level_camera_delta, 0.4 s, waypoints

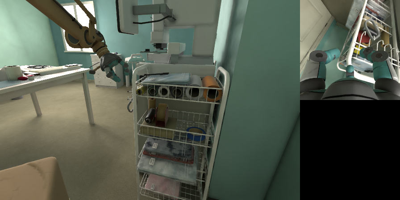R -152 147 706, 56 80 -20, 37 -3 93, 52, tips 0 -37 119, 31 18 120, -31 18 120. Camera 1121, 0 36 93, 100 0 0

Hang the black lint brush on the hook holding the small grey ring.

R529455489535539511500t500500500i500500500m500500500
